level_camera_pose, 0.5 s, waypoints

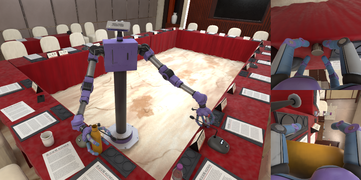R -206 915 773, 82 19 -54, -27 -71 -65, 141, tips 0 -78 178, 81 0 178, 0 83 178, -78 0 179. L 709 1013 1118, 30 91 -28, 6 27 96, 71, tips 0 45 178, 44 0 178, 0 -45 179, -46 0 179. Camera 1044, 2 51 86, 100 -3 0
R448729443582519446473429435141t500500500i500500500m500500500r500500500 L677753530530591472506527596071t500500500i500500500m500500500r500500500

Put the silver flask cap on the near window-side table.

R448729443582519446473429435140t500498500i500500501m499498501r498500500 L677754530t500500501i502500501
